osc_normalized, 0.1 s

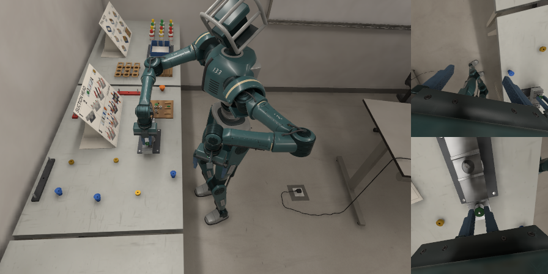R 462 47 941, 1 1 -100, -96 27 0, 21. L 262 402 1090, 0 0 -100, 77 -64 0, 110. Base. Camera 556 998 1970, -28 -63 -72, -94 33 7

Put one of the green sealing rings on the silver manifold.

[-0.002, -0.002, -0.011, 0.000, 0.000, 0.000, 0.66, 0.000, 0.000, 0.000, 0.000, 0.000, 0.000, -1.00, 0.000, 0.000, 0.000]
